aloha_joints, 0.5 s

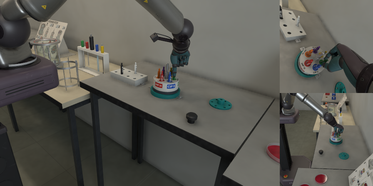R joints 60 57 33 78 15 35 -81, 580 -286 100, 3 1 -100, 91 42 3, 1, tips 15 35 124, 16 58 125, 6 44 65, -10 42 57, -21 41 52. Torso joints 753. Base. Camera -222 -680 422, 73 53 -43, 59 -80 2
[1.048, 0.999, 0.574, 1.364, 0.265, 0.611, -1.412, 0.01, 0.015, 0.035, 0.124, 0.016, 0.058, 0.125, 0.006, 0.044, 0.065, -0.010, 0.042, 0.057, -0.021, 0.041, 0.052, 0.753, 0.000, 0.000, 0.000]

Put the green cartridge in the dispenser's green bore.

[1.048, 0.954, 0.573, 1.368, 0.269, 0.640, -1.384, 0.08, 0.015, 0.031, 0.124, 0.016, 0.062, 0.125, 0.006, 0.044, 0.064, -0.011, 0.042, 0.057, -0.021, 0.041, 0.052, 0.753, 0.000, 0.000, 0.000]
